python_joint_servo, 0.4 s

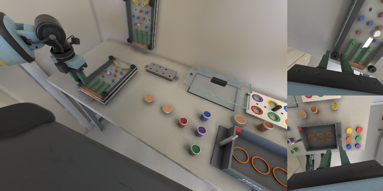R joints 131 79 -74 128 106 -107 51, 373 -366 182, 0 0 -100, 0 -100 0, 26. L joints 113 81 -80 115 -91 90 36, 431 431 54, 0 0 -100, 5 -100 0, 33. Torso joints 317. Base. Camera 210 30 428, 55 24 -80, 40 -91 0
right.servo_j([2.286, 1.387, -1.298, 2.229, 1.848, -1.873, 0.888])
right.gripper.move(0.026)
left.servo_j([1.971, 1.417, -1.402, 2.006, -1.595, 1.578, 0.633])
left.gripper.move(0.033)
torso.move(0.317)
base.move(0.000, 0.000, 0.000)

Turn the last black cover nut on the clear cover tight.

left.servo_j([1.996, 1.419, -1.427, 2.008, -1.593, 1.572, 1.592])
